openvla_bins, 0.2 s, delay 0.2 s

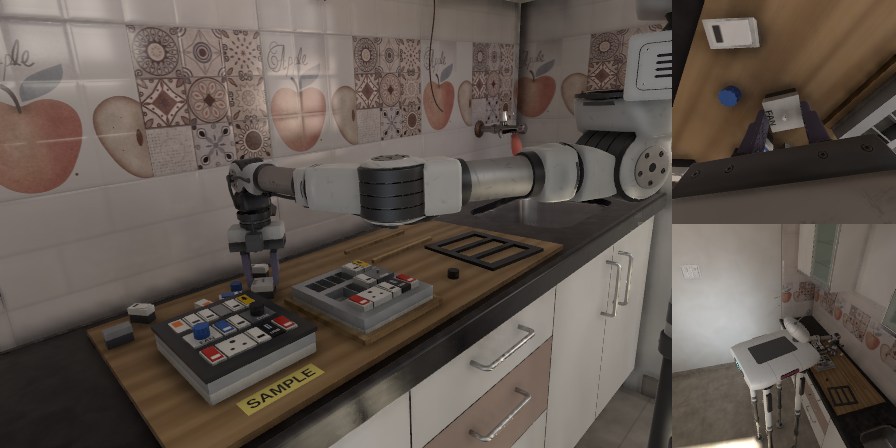R -154 118 922, 8 96 26, 100 -8 -1, 44. Base. Camera 1219, -7 -96 -27

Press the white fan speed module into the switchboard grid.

127 100 120 128 124 127 69 128 128 128
